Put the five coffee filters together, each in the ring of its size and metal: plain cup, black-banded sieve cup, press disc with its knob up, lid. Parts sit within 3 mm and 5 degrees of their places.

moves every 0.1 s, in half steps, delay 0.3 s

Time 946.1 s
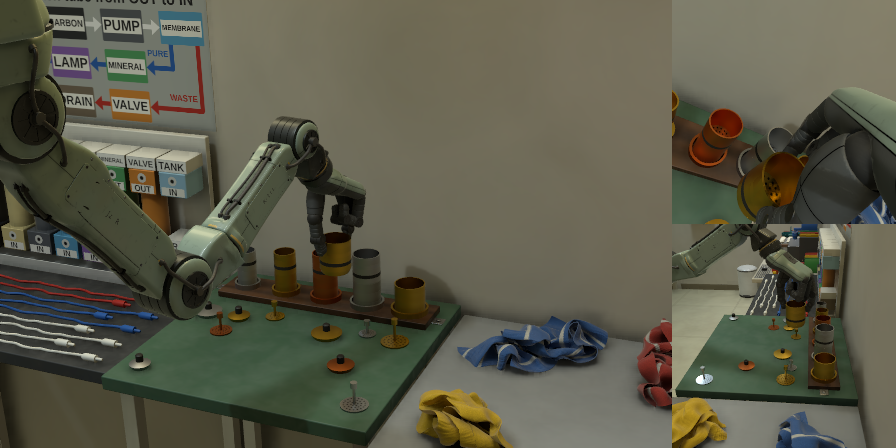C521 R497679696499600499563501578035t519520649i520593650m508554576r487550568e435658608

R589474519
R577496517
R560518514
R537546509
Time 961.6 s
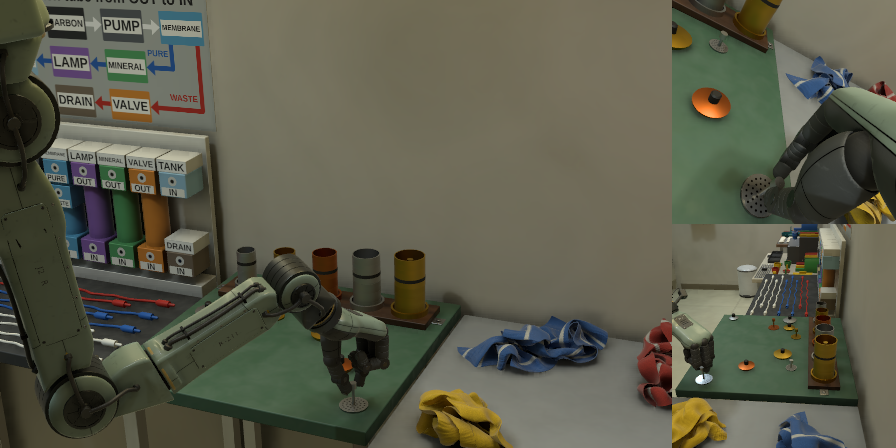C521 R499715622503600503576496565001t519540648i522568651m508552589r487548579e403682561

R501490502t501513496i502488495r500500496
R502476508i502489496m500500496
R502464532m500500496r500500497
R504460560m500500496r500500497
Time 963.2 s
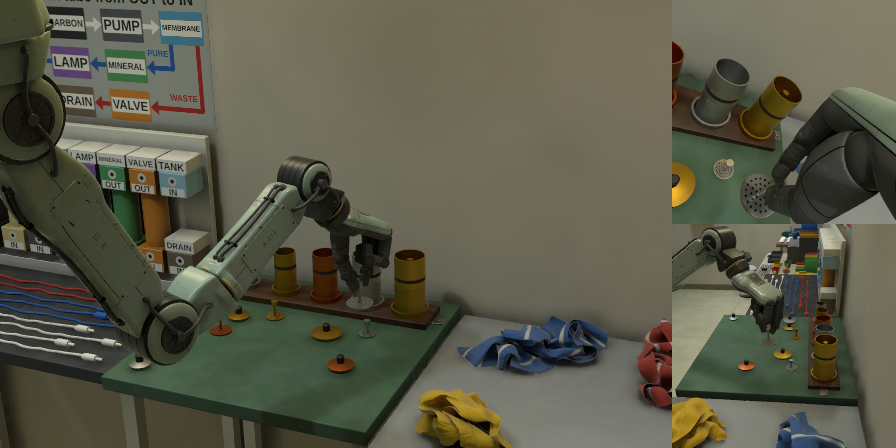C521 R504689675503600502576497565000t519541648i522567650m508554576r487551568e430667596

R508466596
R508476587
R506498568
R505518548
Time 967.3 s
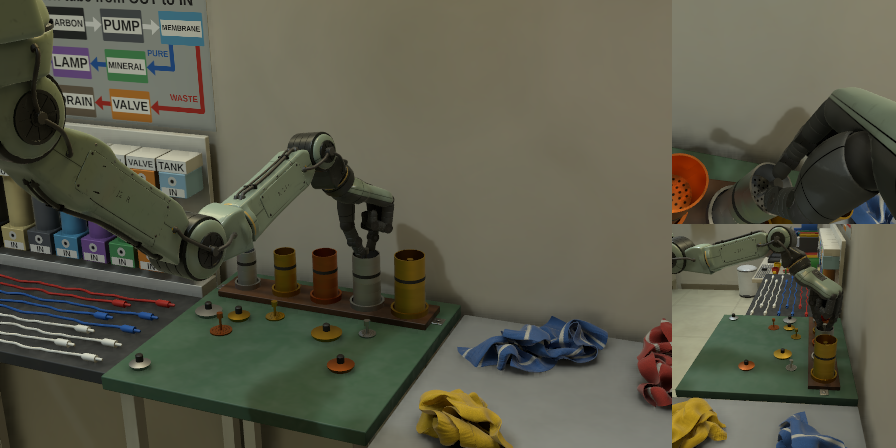C521 R508690712506600502576494565005t519538648i522570650m508554576r487552568e436650618

R497500437499486503500t500499500m500499505r500499506
R497518419500480504500r500498505
R496538418500478504500m500500503r500498504
R495552425500478504500m500500503
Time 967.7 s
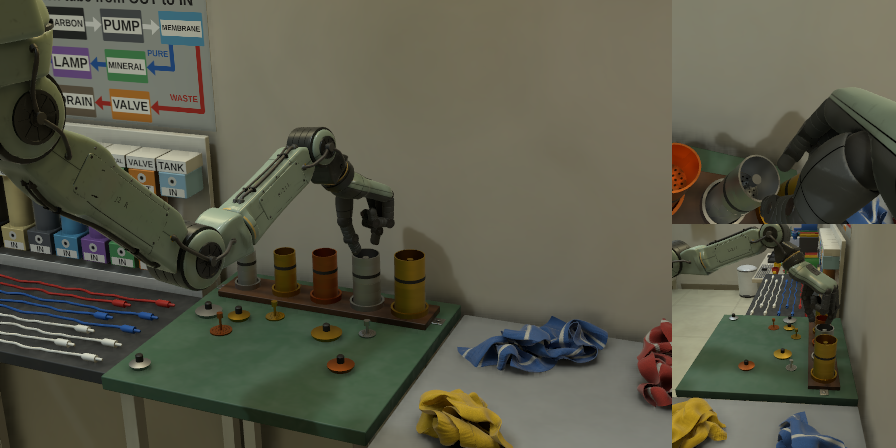C521 R507688704506600503572494569018t519530648i520582650m508553584r487550575e435655611

R496568446499482503500
R498576468499486503500m499500502r500500501
R499568485499492503500
R500556496m500500502
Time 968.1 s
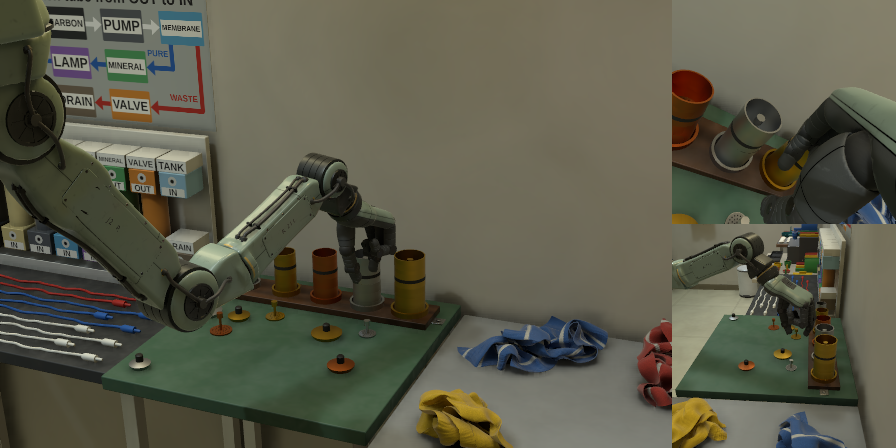C521 R506699688503600504560495580018t519531648i520582650m508553587r487548579e433665598

R500538500m500500502
R500522500
R500510500
hold
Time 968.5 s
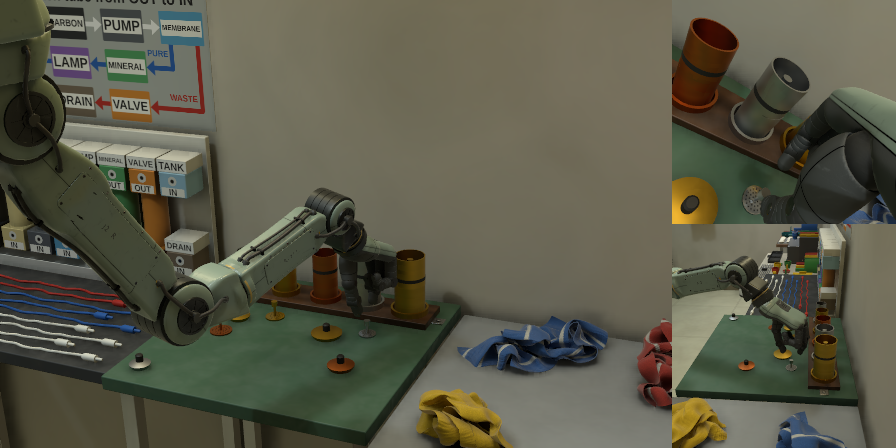C521 R506711686502600503557496582018t519531648i520582650m508553589r487548580e432666595

hold
hold
R501510497t500503500i500496500
R504520494t500504500i501494500
R503524496
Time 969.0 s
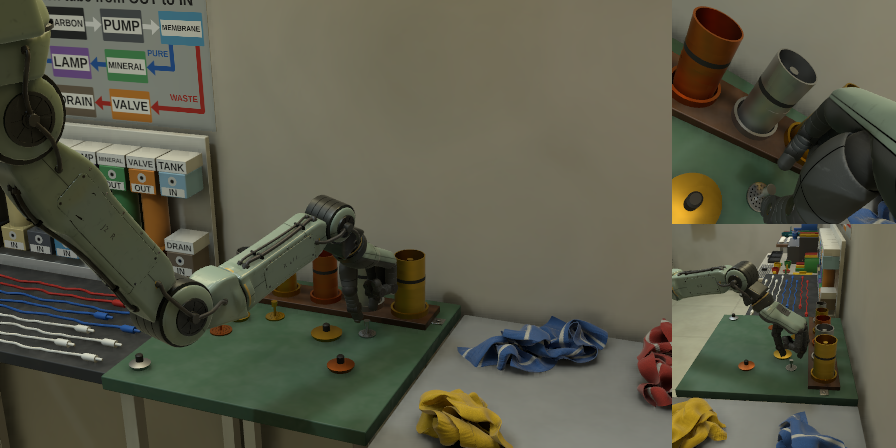C521 R506713686502600503557496582018t519531648i520582650m508553590r487548580e432667595

R502518499t500503500i501494500
R500512500t500503500i500495500
R500506500t500503500i500495500
R500502500t500503500i501494500
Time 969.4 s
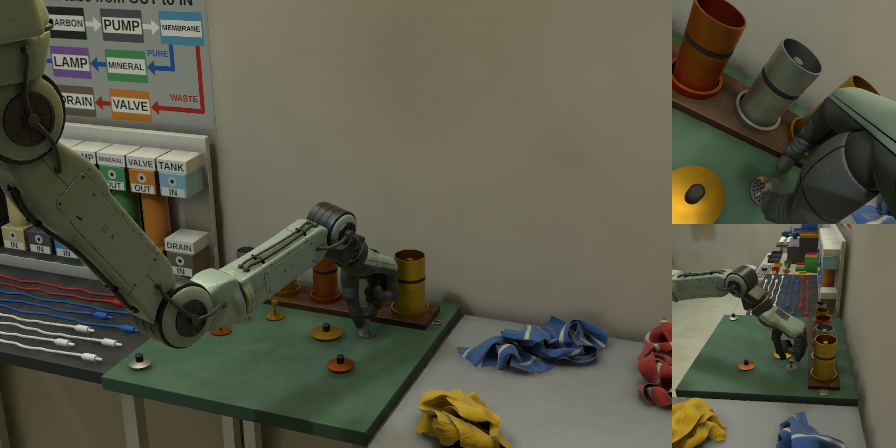C521 R506717685502600503557496582011t520534648i521577650m508553590r487548580e432667595

Rt500504500i501494500
Rt500504500i501494500
Rt500504500i501494500
Rt500501500i500497499
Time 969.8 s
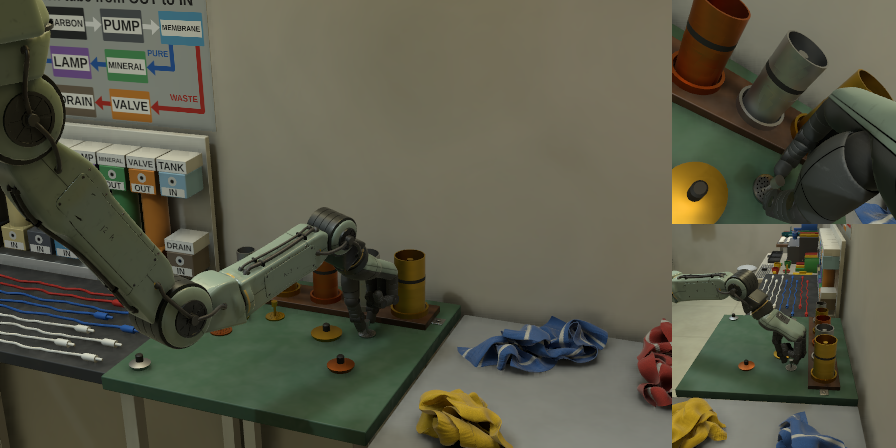C521 R506718685502600503557496582005t520538648i522570651m508553590r487548580e432667595

Rt500506498i501493497m500500498r500500498
Rt501511496i502489495m500499496r500500496
R500498500t501513496i502488495
R500488500i502488496m500500496r500500496
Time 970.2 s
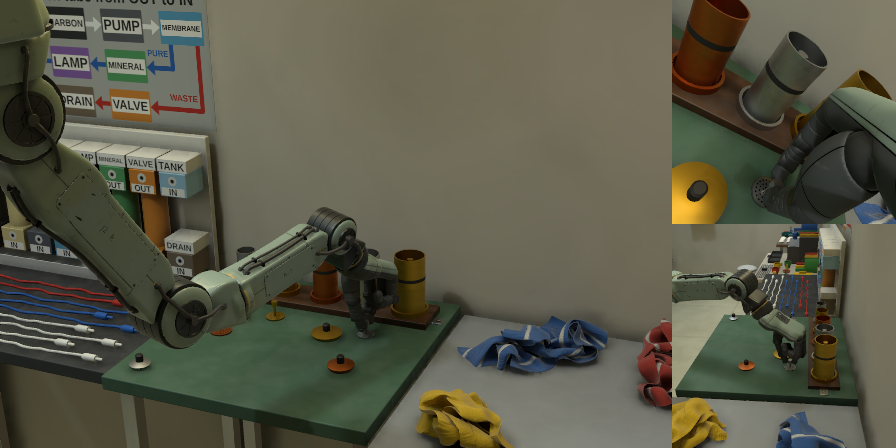C521 R506718685502600503557496582002t520539649i522566651m508553590r487548580e432667595

R500474500m500500496r500500497
R500450500m500500496r500500497
R500430500m500500496r500501497
R499414503
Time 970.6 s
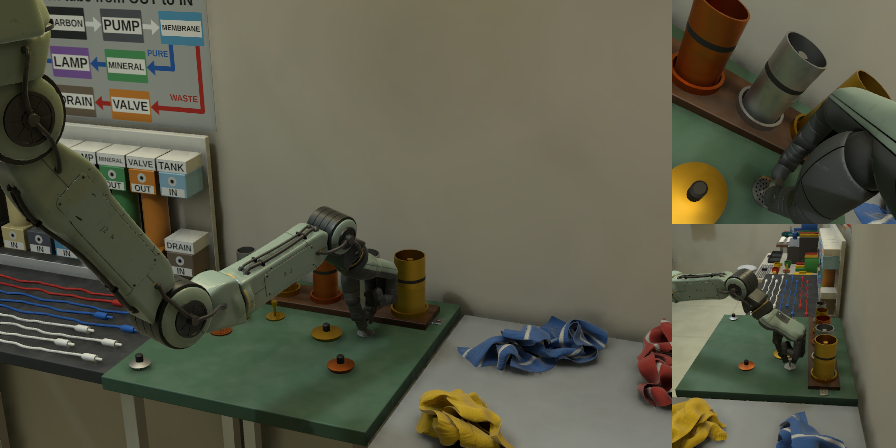C521 R506716685502600503557496582000t519540648i522566650m508552585r487548575e432667595

R494408505t502512497m500500496r500501497
R480418518
R463436533m500500497r500501497
R444458549m500501498
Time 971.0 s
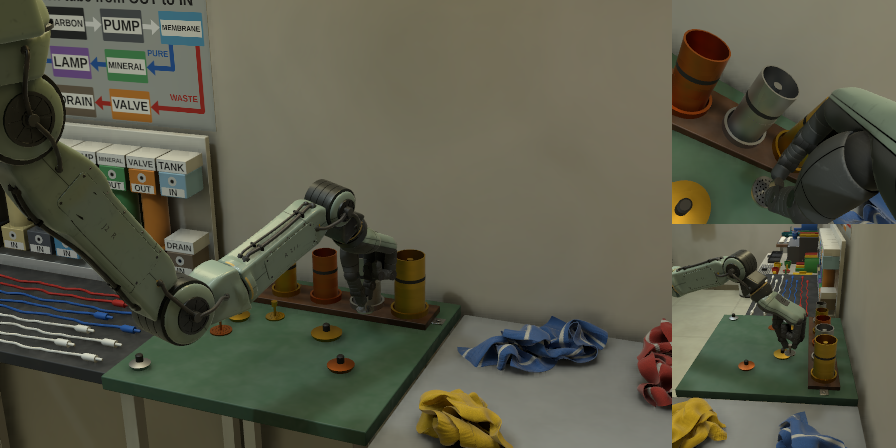C521 R506700686502600504557496582000t519540648i523566650m508552580r487549572e433665597

R432476561
R425490569m500501498r499502499
R423498570
R422502568
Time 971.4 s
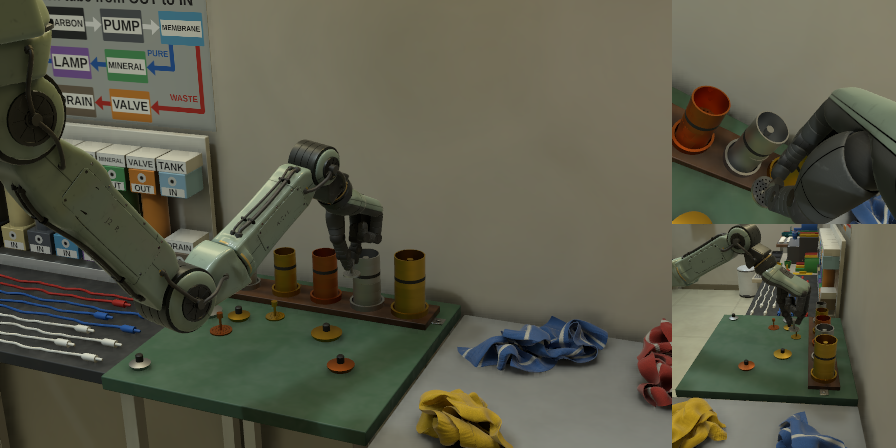C521 R496687694502600503557496582000t519541648i523566650m508553577r487550568e431663603

R422502568
R422500568
R422500568
R420502569
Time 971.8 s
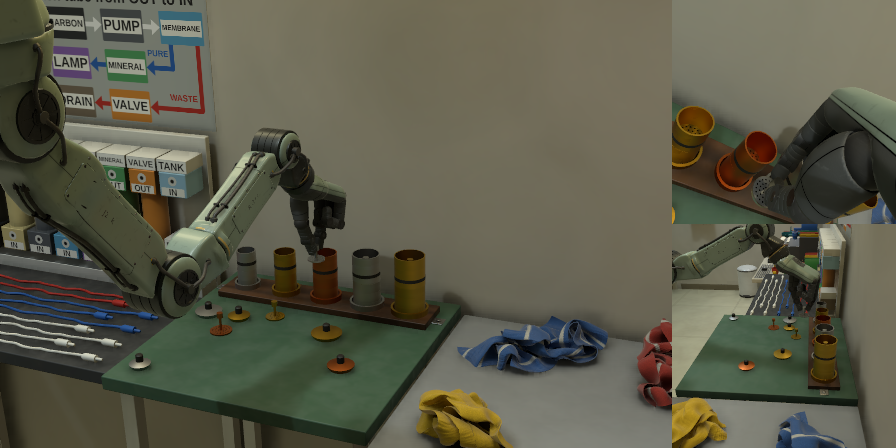C521 R479687710502600503557496582000t519541648i523566650m508554575r486552568e424661611

R422502568
R426504567
R432508561
R446516548
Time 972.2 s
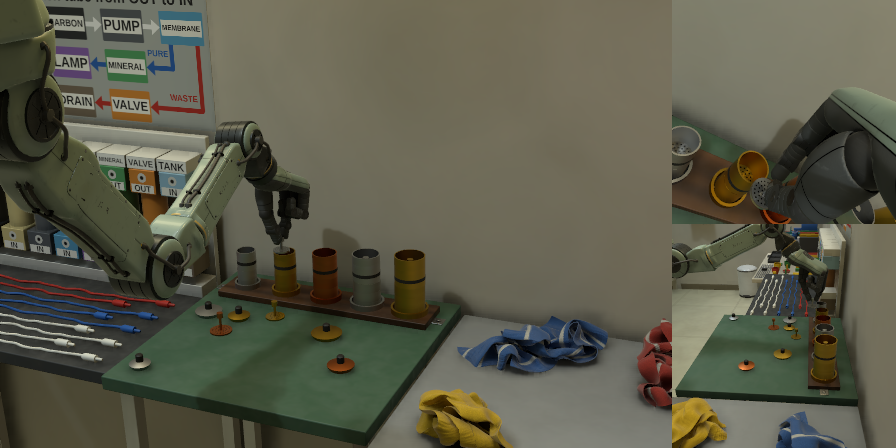C521 R462688725502600503557497582000t519541648i523566650m508554575r486552568e417656620

R459522535t503512497
R476522520
R492518506
R498510501
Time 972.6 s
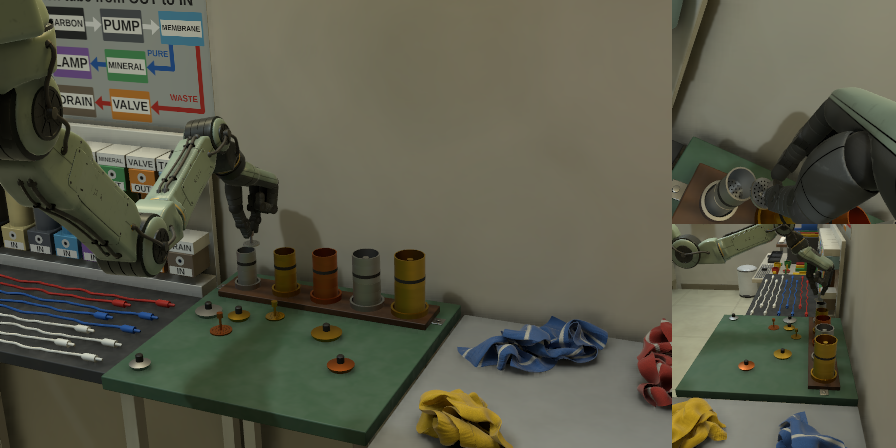C521 R448690737502600503557497582000t519541648i523566650m508554575r486552568e412651627

hold
hold
R500496500
R500492500
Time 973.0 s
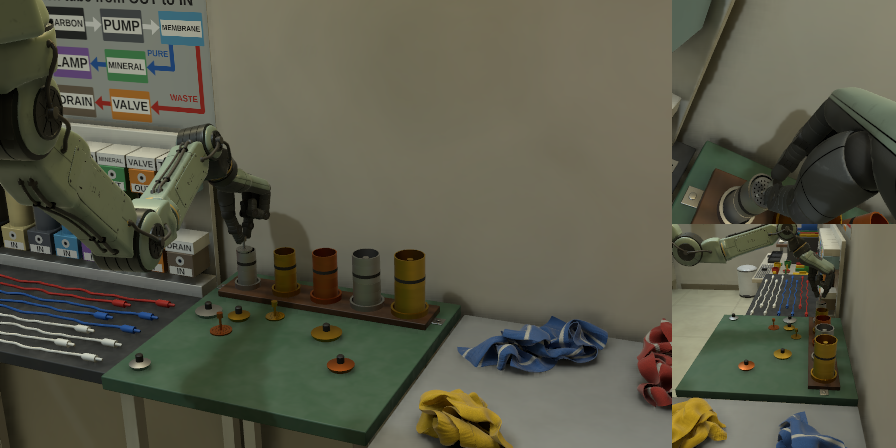C521 R446694739502600503557496582000t520541649i523566650m508554575r486552568e411651627

R502492499
hold
R500498500
hold
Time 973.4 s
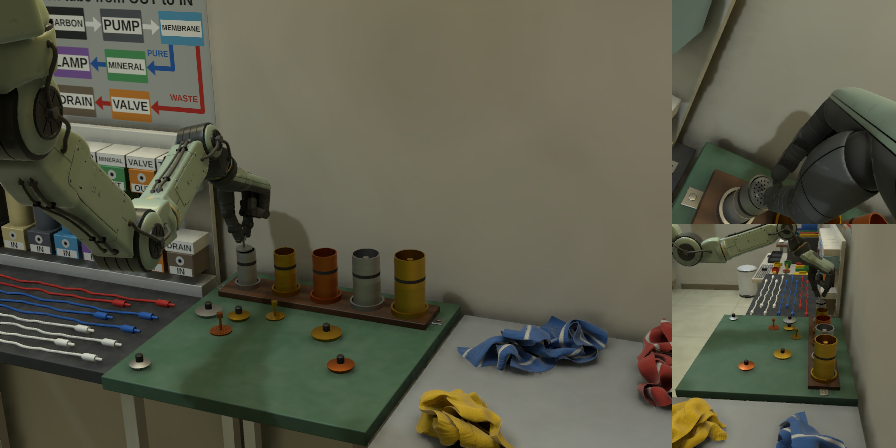C521 R446692739502600503557496582000t520541649i523566650m508554575r486552568e411651627

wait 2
R504500503
R506502504
R504506503
R501508502
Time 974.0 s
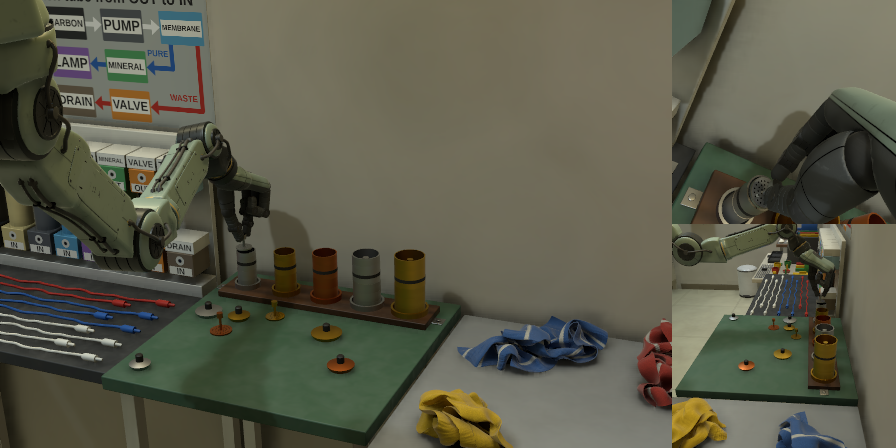C521 R446692740502600503557496582000t520541649i523566650m508554575r486552568e411651628

R500506500
R500504500
R500504500
Rt503512496
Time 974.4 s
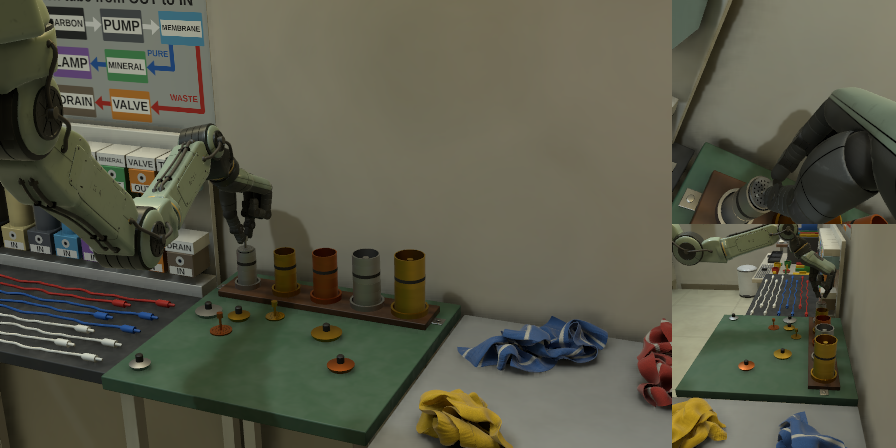C521 R446694740502600503557496582000t520541649i523566650m508554575r486552568e412651628

hold
hold
R499506498501500497500
R499512498
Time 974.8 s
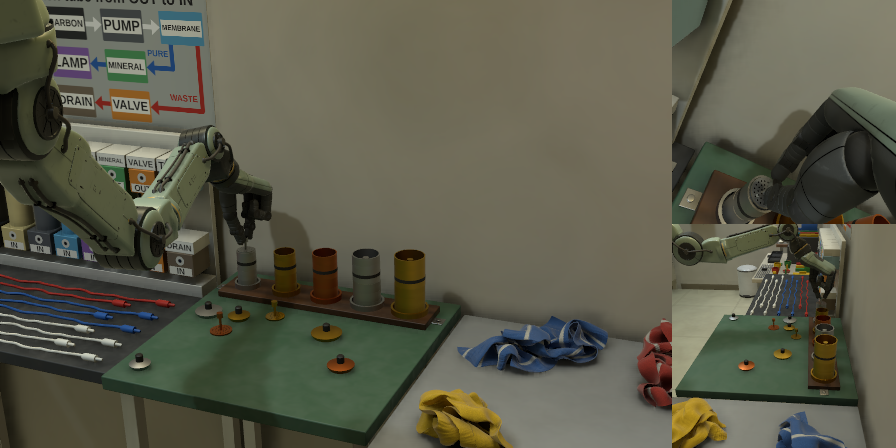C521 R446694740502600503557496582000t520541648i523566650m508554575r486552568e412651628

R499514498501500497500
R499514498
R497512499502500499500
R500506500
